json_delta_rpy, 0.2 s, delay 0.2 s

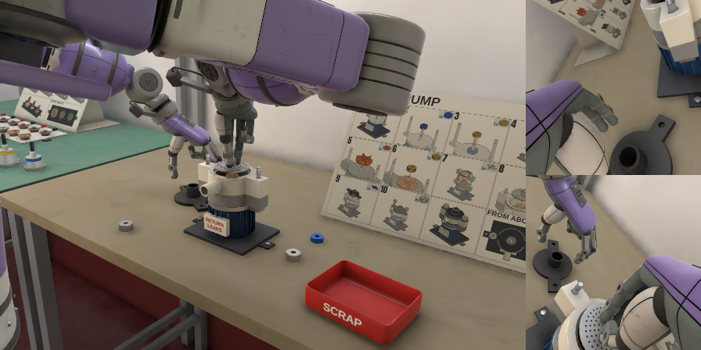R 469 3 156, 0 0 -100, 91 42 0, 6, tips 15 35 124, 23 55 125, 7 57 126, -10 41 59. L 550 182 62, 1 0 -100, -58 82 0, 70, tips 15 -4 125, 23 -89 125, 7 -89 125, -10 -40 66. Base. Camera -167 -525 416, 77 55 -33, 59 -81 3

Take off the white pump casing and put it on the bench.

{"right": {"grip": 0.00}, "left": {"position": {"x": -0.2, "y": 0.1, "z": 18.4}}}
